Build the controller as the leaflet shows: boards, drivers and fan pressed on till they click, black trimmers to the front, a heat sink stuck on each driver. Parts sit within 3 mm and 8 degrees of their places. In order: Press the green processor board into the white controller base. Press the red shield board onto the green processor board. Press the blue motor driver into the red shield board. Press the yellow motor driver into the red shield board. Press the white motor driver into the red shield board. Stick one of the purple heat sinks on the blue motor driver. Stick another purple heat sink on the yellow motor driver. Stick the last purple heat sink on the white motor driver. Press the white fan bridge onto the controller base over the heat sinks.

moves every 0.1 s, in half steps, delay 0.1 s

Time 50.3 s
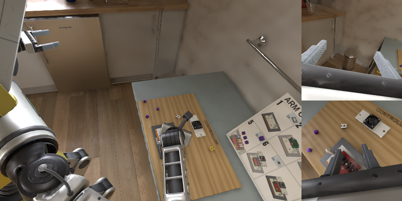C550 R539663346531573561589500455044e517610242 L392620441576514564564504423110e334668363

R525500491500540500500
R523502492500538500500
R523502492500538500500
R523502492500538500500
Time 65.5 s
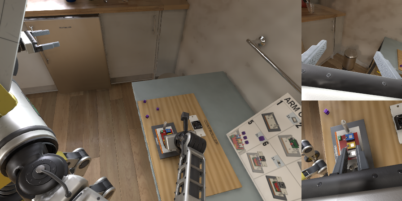C550 R531666340486581557597500523019e517608241 L392620441576514564564504423110e334668363

hold
R500502500498500499500
R501506498496498498500
R501508498
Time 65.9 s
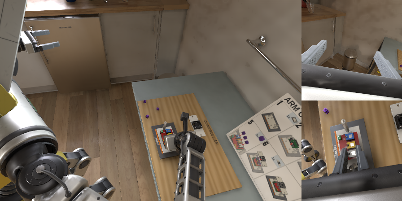C550 R531667339486582556597500524019e517608241 L392620441576514564564504423110e334668363

R500510500
R500510500
R500510500
R500508500
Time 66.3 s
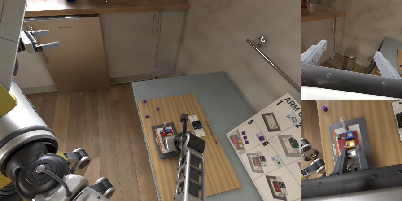C550 R531669339486582556597500524019e517609242 L392620441576514564564504423110e334668363

R500508500
hold
hold
R500504500
R500500500498500499515
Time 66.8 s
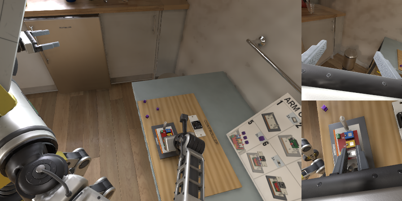C550 R531669339486582556597500524019e517609242 L392620441576514564564504423110e334668363

R500500500498500499505
R500498500500502500500
R500484500500506500500
R500470500500512500511
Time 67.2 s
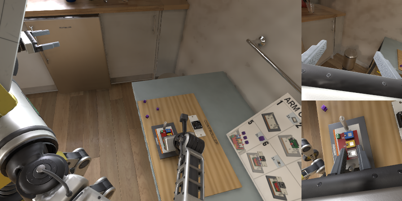C550 R531668340488582556598500522024e517608241 L392620441576514564564504423110e334668363

R498462504502522501500
R499462508502532501500
R498468514502536501500e500488496
R495474522503536499500e505488509
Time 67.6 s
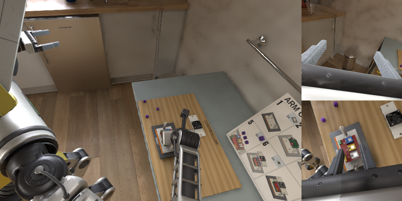C550 R531660341500581558600500500035e516606239 L392620441576514564564504423110e334668363

R492480529501536498500
R493488534502536501500
R492494536502536501500
R491500537502536501500
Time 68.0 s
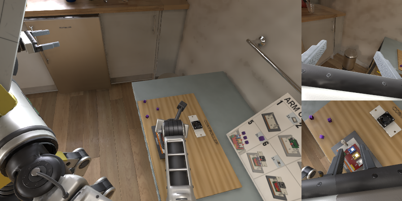C550 R529657348516581557596499474035e519606245 L392620441576514564564504423110e334668363

R491502537503536499500
R492506536503536499500
R492506536503536499500
R492508536503536499500
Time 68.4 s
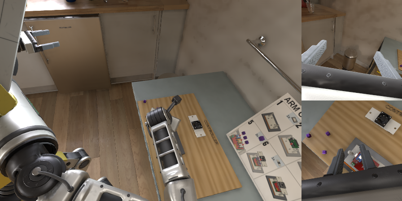C550 R527658356532580552586499449035e523607257 L392620441576514564564504423110e334668363

R492506536503538499500e513506573
R492506536503538499500e510506575
R494506536501536498500e505506582
R492508536501536498500
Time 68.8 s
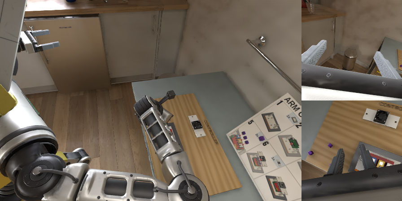C550 R526660364546579542568499427035e525609274 L392620441576514564564504423110e334668363

R491506537503536499500
R492506536503534499500
R492508536501534498500
R492510536501536498500
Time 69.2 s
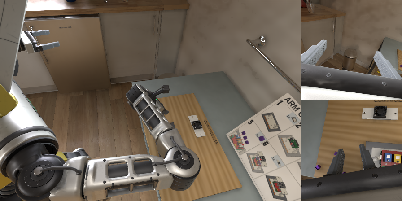C550 R524661373556577529546500411035e524612292 L392620441576514564564504423110e334668363

R492510536501536498500
R490510535501536498500
R491514533501536498500
R492516531499534497500
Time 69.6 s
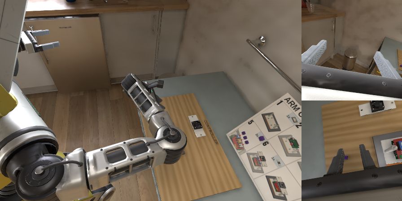C550 R522664380563577512519500402035e518615308 L392620441576514564564504423110e334668363

R493520527499534497500e464500561
R495526524501532498500e465494555
R497526514501522498500e474500537
R498524504501512498500e484514517
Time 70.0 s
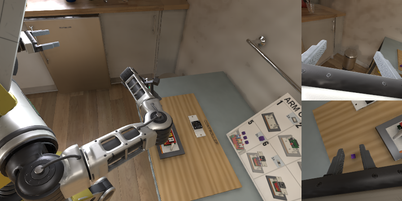C550 R521669385565576497496499400035e510615320 L392620441576514564564504423110e334668363

R500516500e493512506
hold
R500500500500500500500
hold
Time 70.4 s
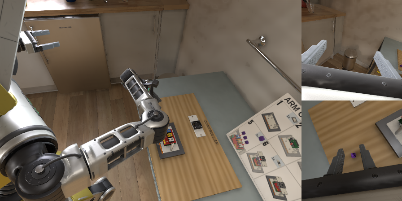C550 R521671385566575496494500400035e509617321 L392620441576514564564504423110e334668362

R500504500
R499524502
R498544504
R499536502
R500516500
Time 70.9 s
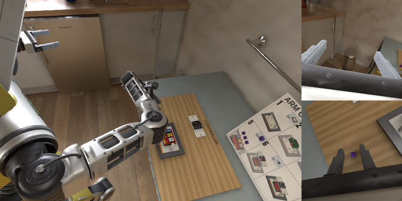C550 R521677386566575495494499400035e508620322 L392620441576514564564504423110e334668362

R500506500
hold
hold
R500500500502500501465
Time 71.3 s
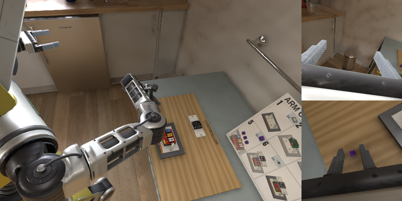C550 R521678386566575496494500400035e508621322 L392620441576514564564504423110e334668362

hold
hold
hold
R500496500500498500500
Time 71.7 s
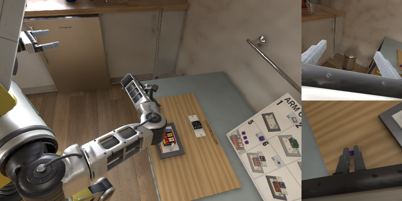C550 R521678386565576496494500400011e508621321 L392620441576514564564504423110e334668362

R500486500500492500500
R501474498500482500500
R500468496500472500500
R502466494500466500500
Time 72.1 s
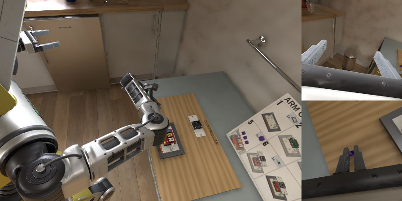C550 R521674385566575503504501400011e512617317 L392620441576514564564504423110e334668362

R503468493498464499500
R503470488498464499500
R503472482500462500500
R507472479500462500500
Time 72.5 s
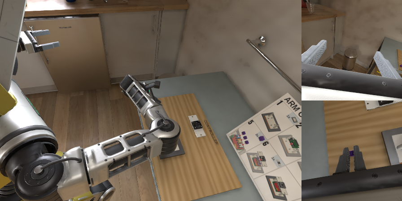C550 R521667383563575520531500405011e519612306 L392620441576514564564504423110e334668362

R508476475500462500500
R506480474500462500500
R508484471500464500500
R508486471499464502500e517482423
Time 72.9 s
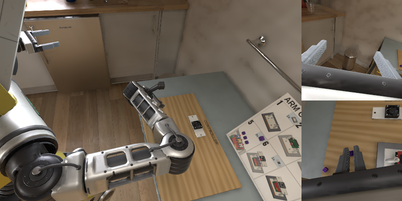C550 R523662378554575538558500418011e524608290 L392620441576514564564504423110e334668362

R508488469499462502500e512478423
R509490467500462500500 Le499502502
R507492466500462500500
R507492468500462500500
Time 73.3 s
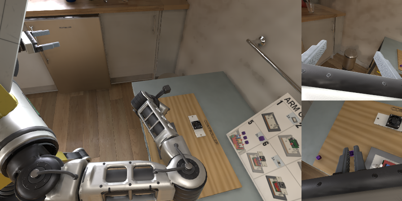C550 R525660370541575552579500438011e526604273 L392620441576514564564504423110e334668363

R508494469500464500500
R509492467500464500500
R507494466499462502500
R507494466499462502500
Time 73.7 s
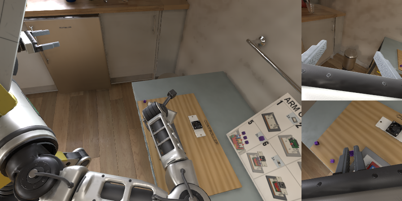C550 R526658363525575561593500463011e523603258 L392620441576514564564504423110e334668363

R509496467500462500500
R509500467500462500500
R509502467500462500500
R508508469500460500500
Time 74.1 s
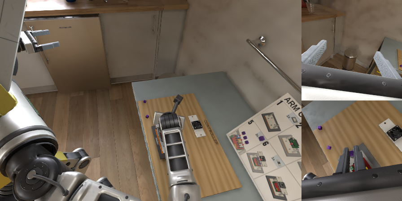C550 R528657356506575565600501491011e520603248 L392620441576514564564504423110e334668363

R506516474501460498500
R503524482501462498500
R500534489498472499500
R500534496500484500500
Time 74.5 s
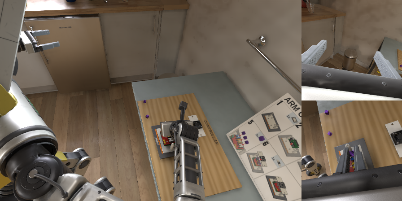C550 R529662350488575565598500519011e520605247 L392620441576514564564504423110e334668363

R500522500500492500500
hold
hold
hold
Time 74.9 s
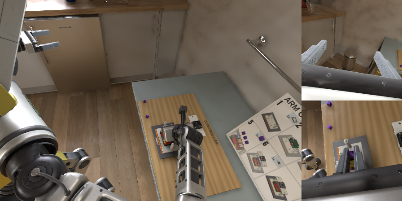C550 R529665350484575564597500524011e520606248 L392620441576514564564504423110e334668363

R498504499
R498510499500502500500
R500512500
R500512500
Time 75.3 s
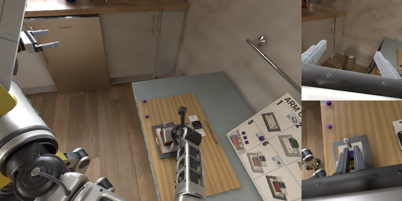C550 R529667350485575564597500523011e520606248 L392620441576514564564504423110e334668363

hold
hold
R500506500
R500504500498500499514
R500502500498500499509
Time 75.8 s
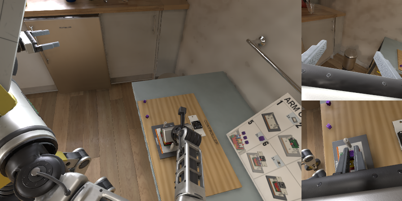C550 R529667350485575564597500523019e520607248 L392620441576514564564504423110e334668363

R500500500500500500500
hold
R500496500
R500482500500506500500
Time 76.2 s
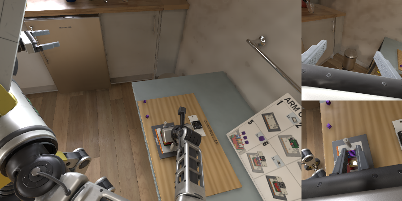C550 R529667350485575564597500523020e520607248 L392620441576514564564504423110e334668363

R499466502500512500516
R489460511500522500500
R480462522498530499500
R472476532498534499500e508482523
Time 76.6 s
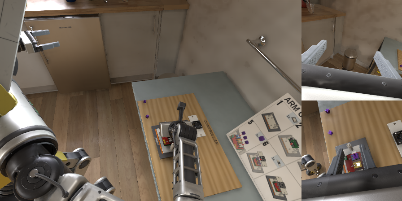C550 R527659353496576565600500507036e520604247 L392620441576514564564504423110e334668363

R464492539497534501500e515482538
R461504542499536502500
R462512541500536500500
R464514541500536500500
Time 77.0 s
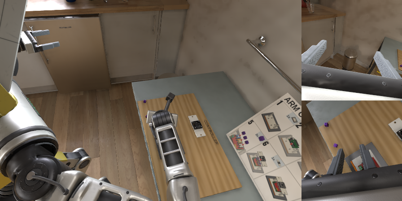C550 R519659362512577563598499481036e523602257 L392620441576514564564504423110e334668363

R464514541499536502500
R464518541499536502500
R465522538500536500500
R469528533500534500500
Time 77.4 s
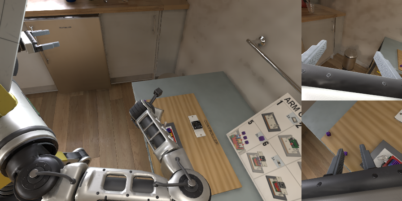C550 R511663371529577557590500456036e526606276 L392620441576514564564504423110e334668363

R475532529500532500500
R484534517499522502500
R493532506499512502500e496512526
R500518500500506500500e497504512
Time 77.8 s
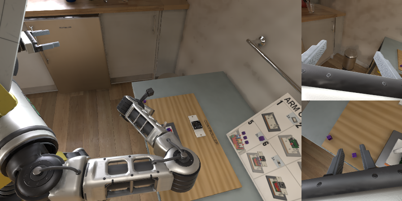C550 R507670375537577551581500441036e524611288 L392620441576514564564504423110e334668363

hold
hold
hold
R498526499
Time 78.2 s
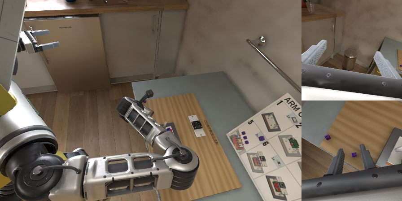C550 R507671375538577551580500440036e524611288 L392620441576514564564504423110e334668362

R498548499500498500500
R501540498
R501518498
hold
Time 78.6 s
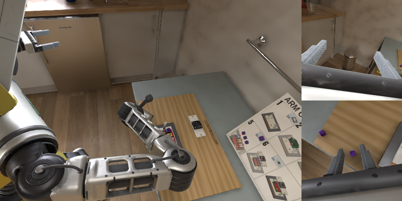C550 R507678374538577551580500441036e524615288 L392620441576514564564504423110e334668362

hold
R500500500500500500464
hold
hold
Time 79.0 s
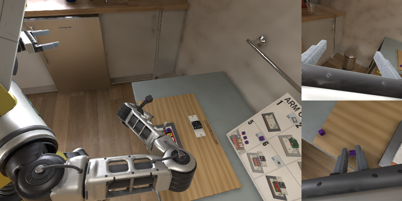C550 R507679374538577551580500441011e524615288 L392620441576514564564504423110e334668362

hold
R500496500
R500480500500494500500
R503462499500486500500
R507450492500476500500e510458461
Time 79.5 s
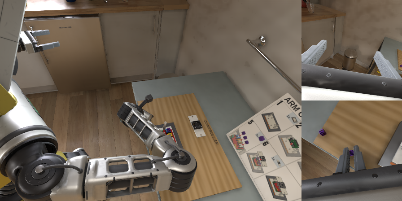C550 R507676374536577552582500443011e524613286 L392620441576514564564504423110e334668362

R516442483500470500500
R526446469500466500500
R531456461499466502500
R536468454499466502500
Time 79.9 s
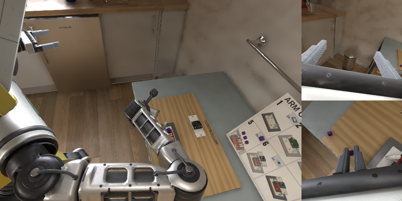C550 R511664369523577559593500464011e525604269 L392620441576514564564504423110e334668363

R540478449500464500500
R543482448500464500500
R543484448500466500500
R543488448498466499500
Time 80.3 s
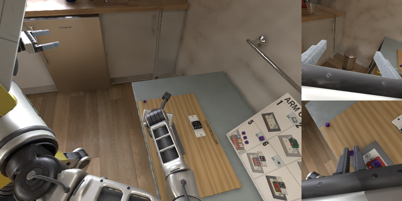C550 R520659358506577563599500489011e521601251 L392620441576514564564504423110e334668363

R543494448500464500500
R537510452500464500500
R530528458501466498500
R518538477501476498500
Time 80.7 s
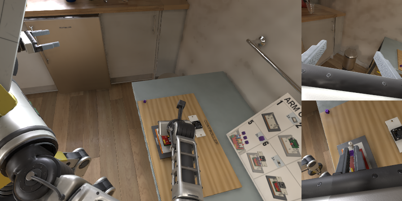C550 R529659347490577563599500515011e518603243 L392620441576514564564504423110e334668363

R506538492500488500500e506504507
R500524500e506500507
R500508500e502500501
Re501500498
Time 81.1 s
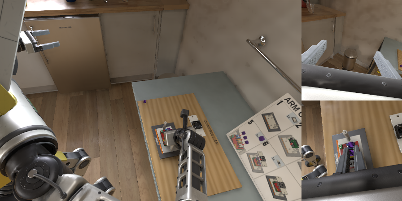C550 R531666345485577562597500523011e518604244 L392620441576514564564504423110e334668362

hold
hold
R500504500
R500508500
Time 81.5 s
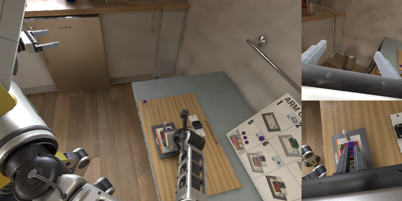C550 R531666345485577562597500523011e518604244 L392620441576514564564504423110e334668363

R500510500502498501500
R500510500
R500508500
hold
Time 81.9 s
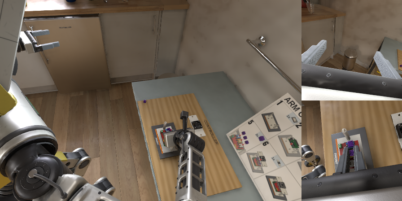C550 R530667345484576563597500524011e519605244 L392620441576514564564504423110e334668362

hold
R500504500
R500502500498500499514
R500502500498500499509
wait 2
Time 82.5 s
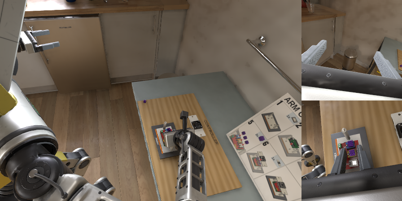C550 R530667345485577562597500524019e519605245 L392620441576514564564504423110e334668363

R500496500
R500478500500496500500
R498458506502488501516
R488454525502478501500
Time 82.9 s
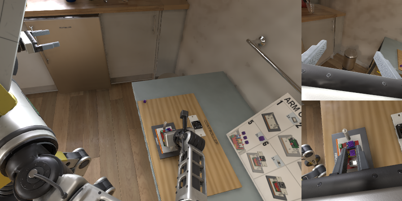C550 R530664345483577562596500527020e519604244 L392620441576514564564504423110e334668363

R475460546500468500500
R465480559500464500500
R460500566502466501500e522494578
R461512568502466501500
